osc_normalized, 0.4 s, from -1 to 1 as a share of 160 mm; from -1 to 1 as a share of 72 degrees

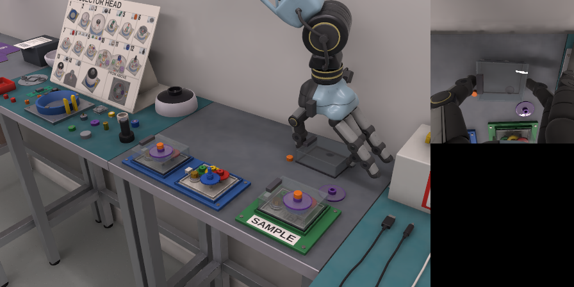R 520 -647 834, 9 -7 -99, -45 -89 2, 101, tips 0 -65 176, 30 121 160, 0 59 178, -30 124 157. Camera -315 -661 1348, 81 26 -52, 28 -96 -5

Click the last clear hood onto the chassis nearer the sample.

[0.000, 0.000, 0.000, 0.000, 0.000, 0.000, -0.05, 0.000, 0.104, -0.001, 0.000, -0.034, 0.027, 0.000, -0.154, -0.013, 0.000, -0.025, 0.025]
